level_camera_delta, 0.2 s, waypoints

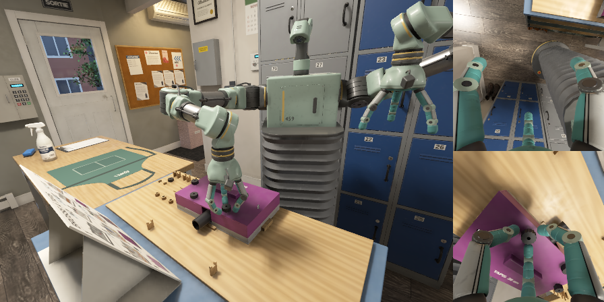R -26 351 511, -2 100 -1, -93 -1 37, 35, tips 0 -26 147, 22 13 146, -22 12 146. L 451 158 570, 0 100 0, -100 0 4, 142, tips 0 82 147, 71 -41 147, -71 -41 147. Base. Camera 445, -2 34 94, 100 7 0

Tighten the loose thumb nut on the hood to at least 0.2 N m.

R500500500501431500501t500500500i500500500m500500500 L500500500500501500500 B500500500
